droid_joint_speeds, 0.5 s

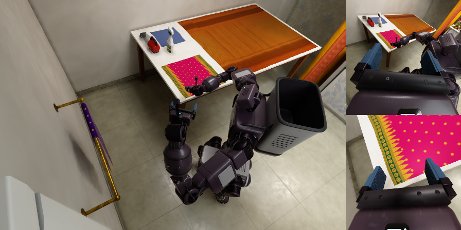R joints 19 65 -41 118 6 -99 -71, 487 -455 907, 39 -70 -59, -87 -49 1, 94. L joints 58 64 7 110 -43 72 -13, 446 233 1487, 0 -99 -15, -100 -1 8, 94. Torso joints 263. Camera 383 812 2215, 11 -57 -81, -96 -28 7

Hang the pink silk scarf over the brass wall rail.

[0.00, -0.03, -0.02, -0.10, -0.01, 0.06, 0.00, 0.26, 0.00, 0.00, 0.00, 0.00, 0.00, 0.00, 0.00, 0.00, 0.000]
